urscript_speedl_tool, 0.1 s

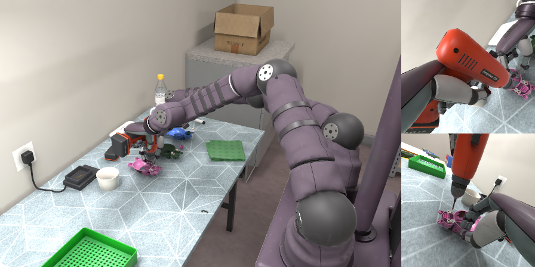R -182 793 1156, -13 91 -38, -77 -34 -54, 0, tips 15 36 139, 23 49 140, 6 50 140, -9 36 58, -23 36 52. L -217 670 1030, -28 96 0, 72 21 -67, 0, tips 56 -42 128, 17 -22 85, 5 -25 73, -8 -22 68, -19 -20 78. Camera 1505, 1 50 87, 100 -2 0

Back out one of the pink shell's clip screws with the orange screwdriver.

speedl(in_tool([0.000, 0.000, 0.000, 0.00, 0.00, 0.00]), a=5) # right
rq_move(255) # right
set_thumb([-0.013, 0.002, -0.008]) # right
set_index([0.000, 0.000, 0.000]) # right
set_middle([0.000, 0.000, 0.000]) # right
set_ring([0.000, 0.000, 0.000]) # right
set_little([0.000, 0.000, 0.000]) # right
speedl(in_tool([0.000, 0.000, 0.000, 0.00, 0.00, 0.00]), a=5) # left
rq_move(255) # left
set_thumb([0.000, 0.000, 0.000]) # left
set_index([0.000, 0.000, 0.000]) # left
set_middle([0.000, 0.000, 0.000]) # left
set_ring([0.000, 0.000, 0.000]) # left
set_little([0.000, 0.000, 0.000]) # left
